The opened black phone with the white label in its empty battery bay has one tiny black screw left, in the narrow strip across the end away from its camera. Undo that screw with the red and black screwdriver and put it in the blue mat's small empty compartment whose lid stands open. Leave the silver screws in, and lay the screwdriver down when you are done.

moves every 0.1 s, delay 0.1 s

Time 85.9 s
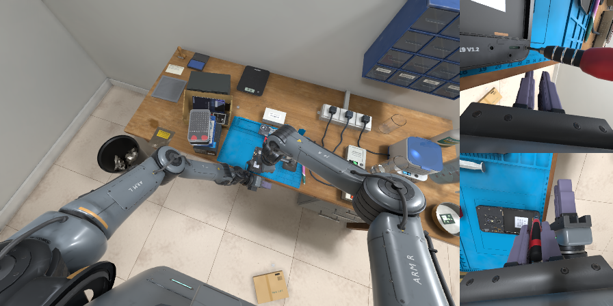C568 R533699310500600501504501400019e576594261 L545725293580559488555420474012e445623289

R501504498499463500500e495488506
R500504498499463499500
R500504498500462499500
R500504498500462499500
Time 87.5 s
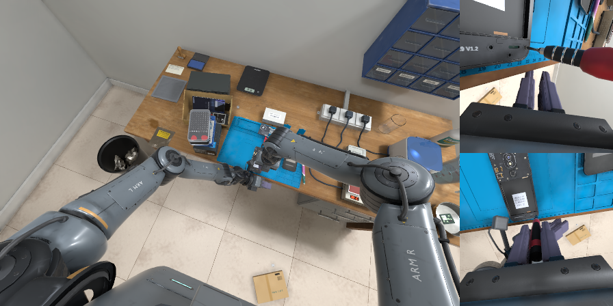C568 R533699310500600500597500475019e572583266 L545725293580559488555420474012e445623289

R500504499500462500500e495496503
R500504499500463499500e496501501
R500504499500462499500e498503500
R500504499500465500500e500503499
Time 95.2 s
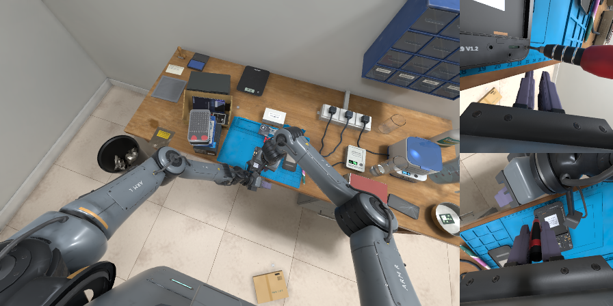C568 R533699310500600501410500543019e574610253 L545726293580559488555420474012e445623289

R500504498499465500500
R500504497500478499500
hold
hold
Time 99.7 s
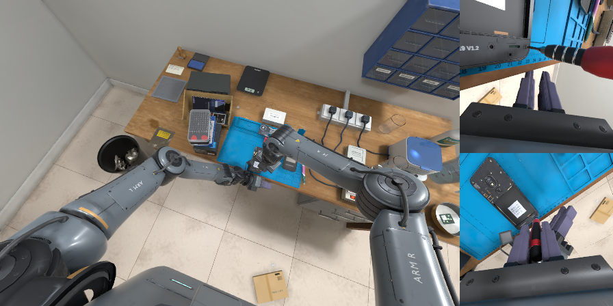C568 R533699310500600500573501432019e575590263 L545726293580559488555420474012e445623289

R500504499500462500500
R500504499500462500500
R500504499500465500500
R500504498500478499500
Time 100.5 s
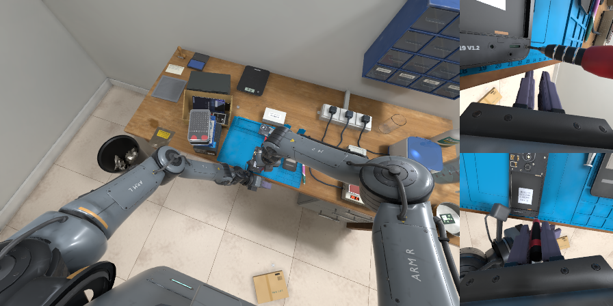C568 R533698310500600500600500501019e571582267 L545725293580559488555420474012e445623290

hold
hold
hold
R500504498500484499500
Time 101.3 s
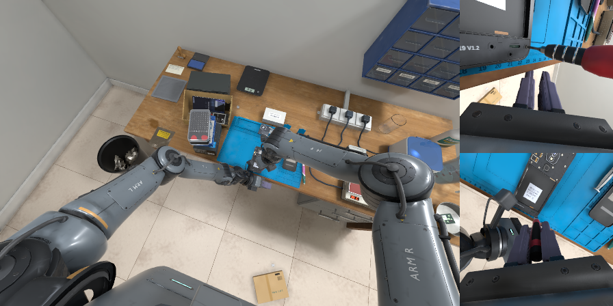C568 R533698311500600500590500544019e570580268 L545725293580559488555420474012e445623290

R500504498500462500500e500503499
R500504499500462500500e498500500
R500504499500465500500e500503499
R500504499500478500500e502506498
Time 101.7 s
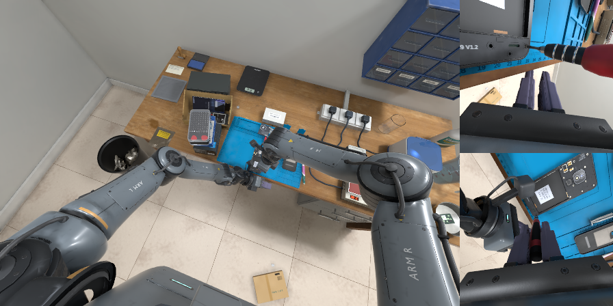C568 R533699311500600500552500585019e569580268 L545726293580559488554420474012e445623289

R501504498501492500500e501503500
Re501502500
R500504499
hold
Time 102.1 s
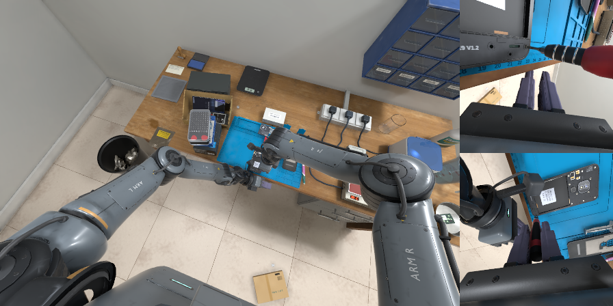C568 R533699310500600500541500591019e570580267 L545725293580559488554420474012e445623289

hold
hold
R500504499500484500500e499501500
R500504499500468500500e499501500
R500504499500463500500e498500500
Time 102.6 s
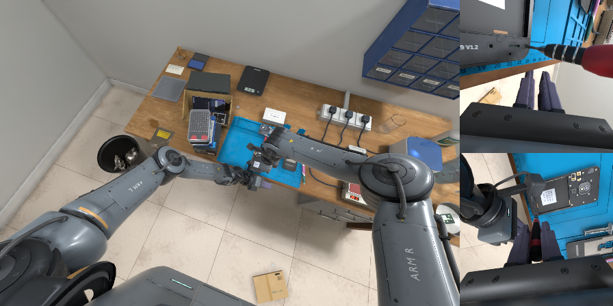C568 R533698310500600500532500595019e570580268 L545725293580559488554420474012e445623290

R500504499500462500500e498501500
R500504499500462500500
R500504498501462500500
R500504498501462500500
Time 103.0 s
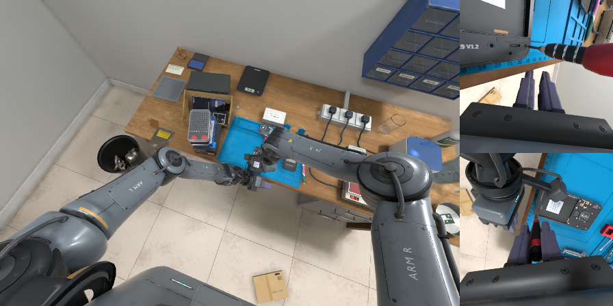C568 R533699310500600499476501597019e569579268 L545726293580559488555420474012e445623289

R500504499500465500500
R500504499500478499500
hold
hold
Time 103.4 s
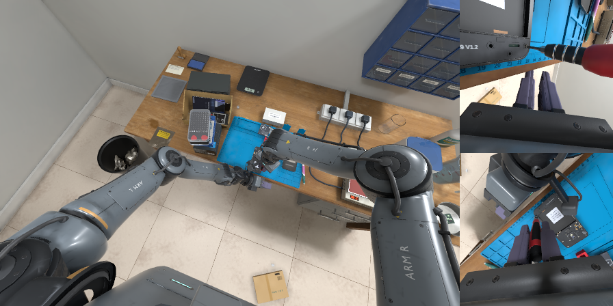C568 R533699310500600499435500576019e566575270 L545726293580559488555420474012e445623289

hold
hold
hold
hold
hold
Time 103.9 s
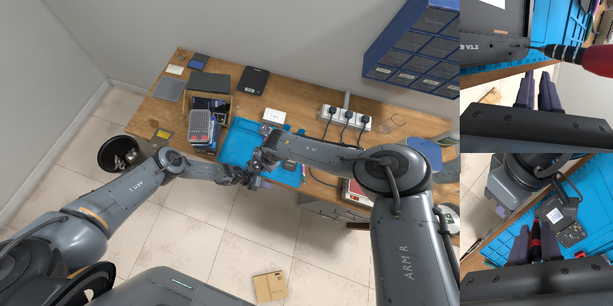C568 R533699310500600500434500575019e566575270 L545726293580559488555420474012e445623289

hold
R500502499
R500500500500502500500
R500499500500513500500
R500498500500526500500
R500499501500540500500
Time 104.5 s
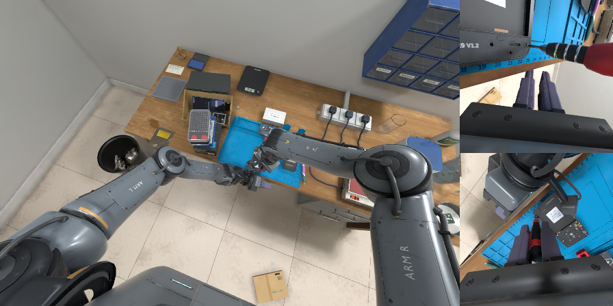C568 R533698310500600500441500581019e566576270 L545726293580559488555420474012e445623289

R500500500500550500500
R501500500500554500500
R501500500501554500500
R501500500500555500500
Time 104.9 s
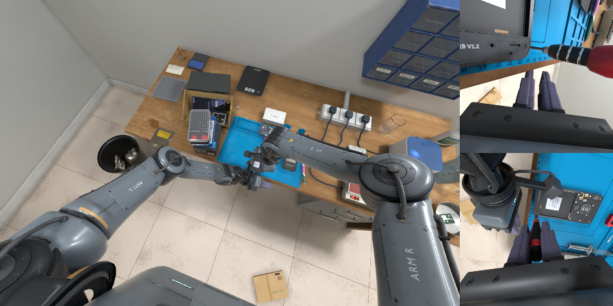C568 R533698311500600500508500600019e571582267 L545725293580559488555420474012e445623289

R500500500500555500500
R500500500500555500500
R500501500500555500500
R500501500500555500500
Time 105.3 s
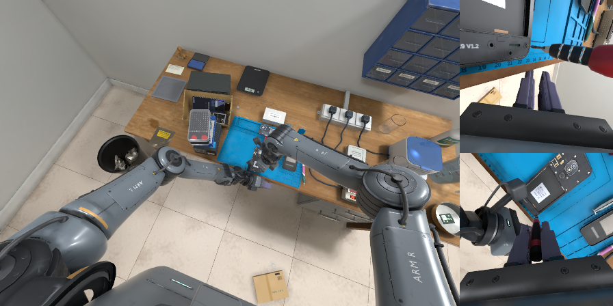C568 R533698310500600500580500561019e574589264 L545726293580559488555420474012e445623289

R500500500500555500500
R500500500500555500500
R500500500500555500500
R500500500500555500500
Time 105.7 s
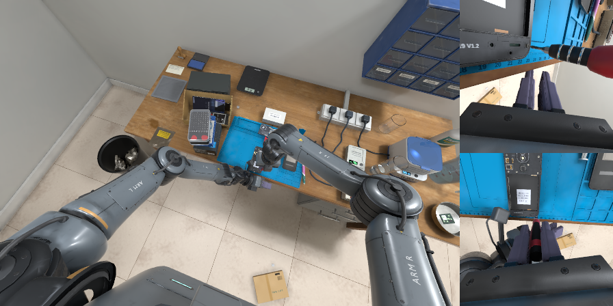C568 R533698311500600500598500480019e576596260 L545726293580559488555420474012e445623289

R500500500500555500500
R500500500500555500500
R500500499500554500500
R500500499499555500500
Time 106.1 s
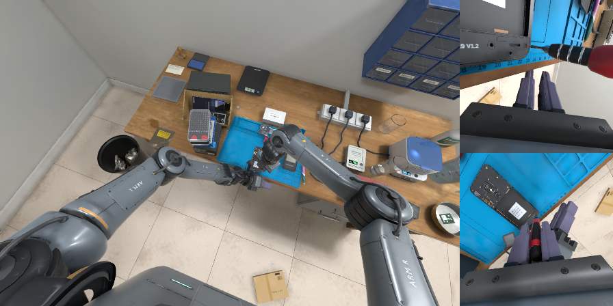C568 R533698310500600500550500414019e576603257 L545726293580559488555420474012e445623289

R500501500499555500500e497509497
R500500500500555500500e499502500
R499499501500555500500e500500500
R500500501500555500500e499500500
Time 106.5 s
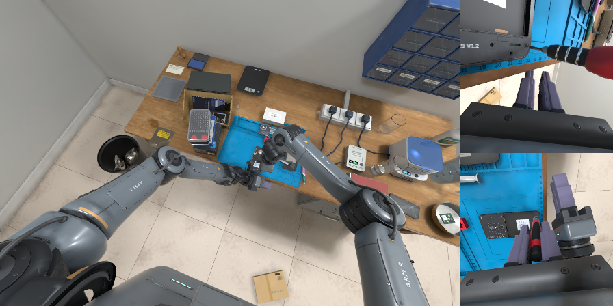C568 R533698310500600500469500405019e575606255 L545725293580559488555420474012e445623290

R500501500500555500500e500499501
R499500500500555500500e500500500
R500500500500555500500e500500500
R500500500500555500500
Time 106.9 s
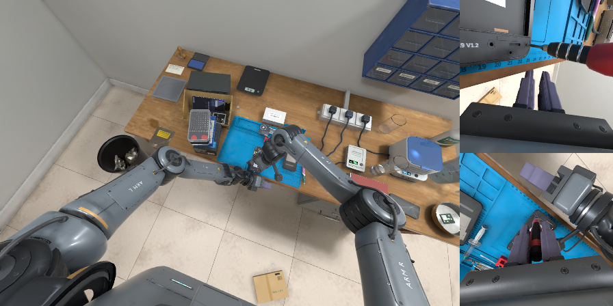C568 R533698310500600500408500460019e575606255 L545725293580559488555420474012e445623289

R500500500500554500500e499502499
R499501499500546500500
R500500501500535500500
R500501500500520500500
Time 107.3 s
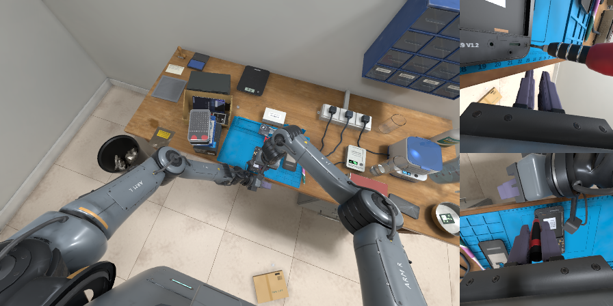C568 R533698310500600500407500536019e575607255 L545726293580559488555420474012e445623289

hold
hold
hold
hold
R500501500
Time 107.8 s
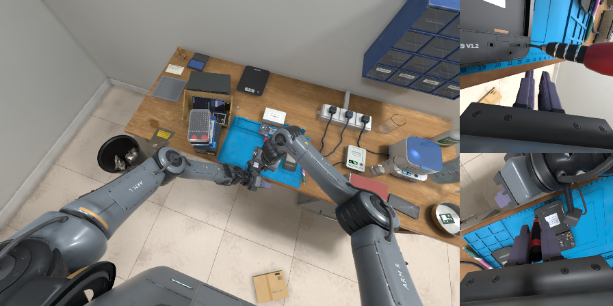C568 R533699310500600500415500552019e574609254 L545726293580559488555420474012e445623289

R500502499
R500504498500497500500
R500504497500484500500
R500504497500470500500e503493504
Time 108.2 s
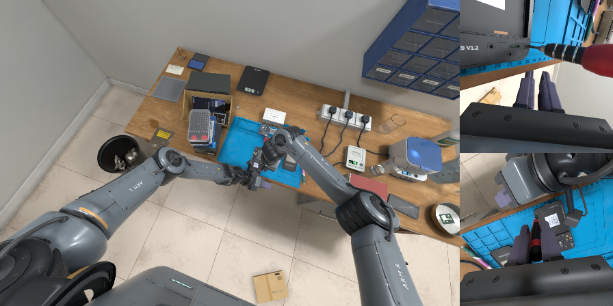C568 R533699310500600500412500548019e574609254 L545726293580559488555420474012e445623289

R500504497499464500500
R501504498499465500500
R501504497499478500500
hold
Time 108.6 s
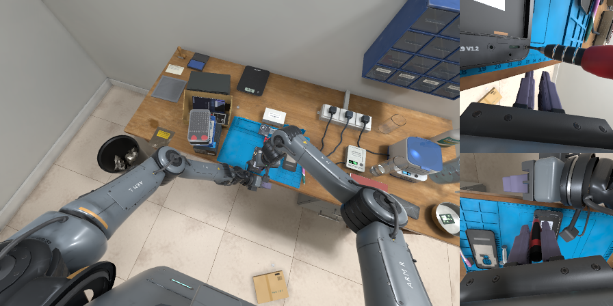C568 R533699310500600500400500501019e575605256 L545725293580559488555420474012e445623289

hold
hold
hold
hold
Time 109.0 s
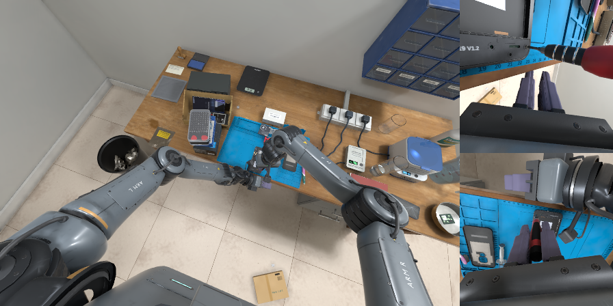C568 R533699310500600501400500498019e576605256 L545725293580559488555420474012e445623289

hold
hold
R500504498499484500500
R501504497499468500500
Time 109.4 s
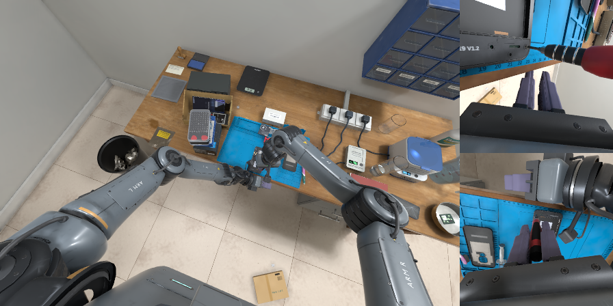C568 R533699310500600500400500495019e576605256 L545725293580559488555420474012e445623289

R501504497500463500500
R501504497500462499500
R500504498499462499500e497489507
R500504498499465499500
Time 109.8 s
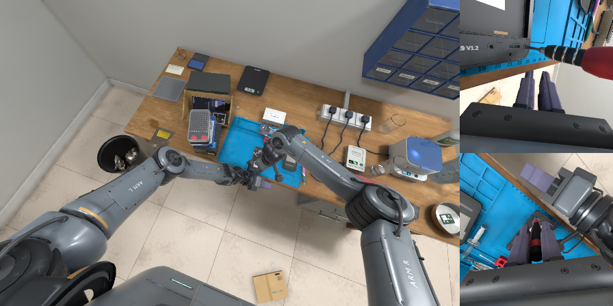C568 R533699310500600501418500443019e576602257 L545725293580559488554420474012e445623289

R501504498500478500500
R501504498500492500500
hold
R500504498
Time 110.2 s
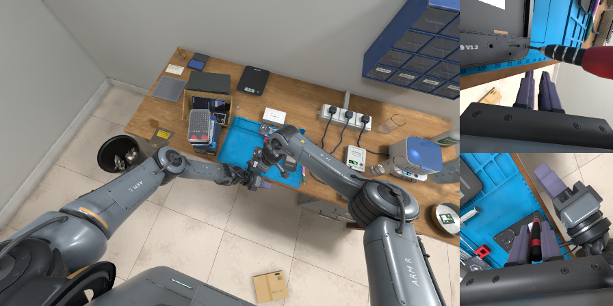C568 R533699310500600500436500423019e576599259 L545725293580559488554420474012e445623289

hold
hold
hold
R501504498499484500500
R501504498499468500500
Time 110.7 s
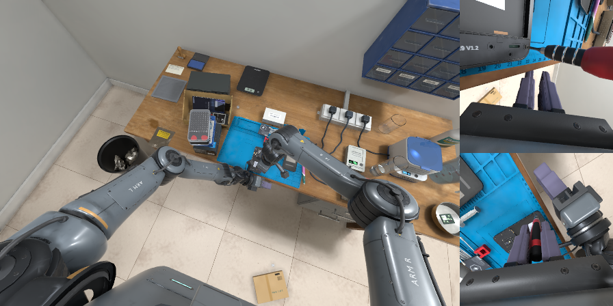C568 R533699310500600500436500423019e576599259 L545725293580559488555420474012e445623289

R500504498500463500500
R500504498500462499500
R500504498500462499500
R500504498500465500500e497489506
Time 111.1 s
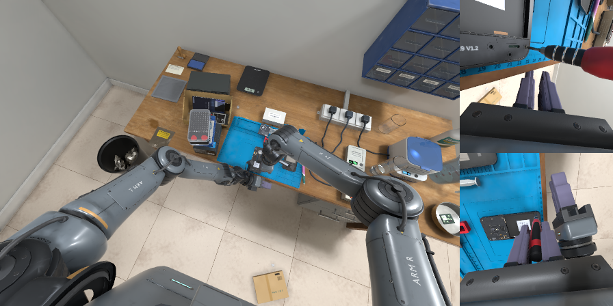C568 R533699310500600500482500402019e576595261 L545725293580559488554420474012e445623289

R501504498500478500500e498493504
hold
R500504498500498499500
hold
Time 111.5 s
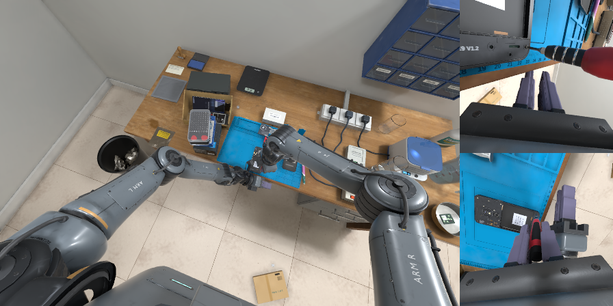C568 R533699310500600500515500401019e575592262 L545725293580559488555420474012e445623289

hold
hold
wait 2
R501504499499484500500
R501504499499468500500
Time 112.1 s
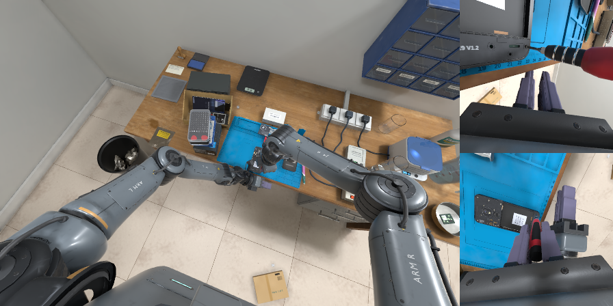C568 R533699310500600501516501401019e575592262 L545725293580559488555420474012e445623289

R500504499500463500500
R500504498500462500500
R500504499500462499500
R500504499500465499500
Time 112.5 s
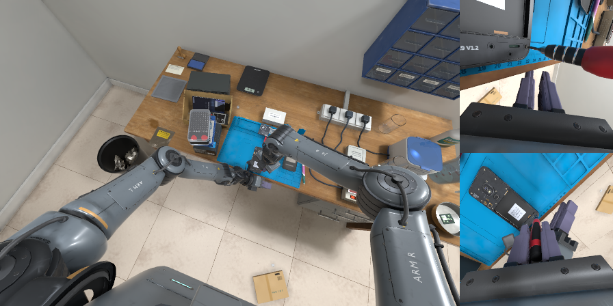C568 R533699310499600500563500422019e574588264 L545725293580559488555420474012e445623289

R500504499500478500500e495493504
hold
hold
hold
